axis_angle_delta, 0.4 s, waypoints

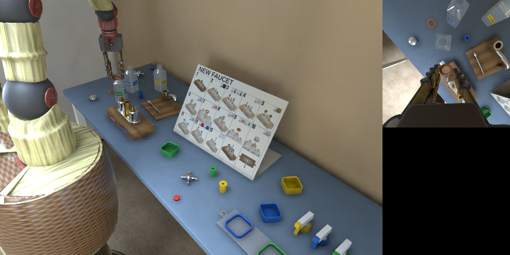R 455 367 181, 0 1 -100, 82 -57 0, 34. Base. Camera -101 -818 809, 52 62 -59, 77 -64 0

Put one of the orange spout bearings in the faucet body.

position: -3.3 -13.6 -3.0; rotation: -0.18 0.02 0.98 4.7; gripper: 2.4
base: 0.0 0.0 0.0
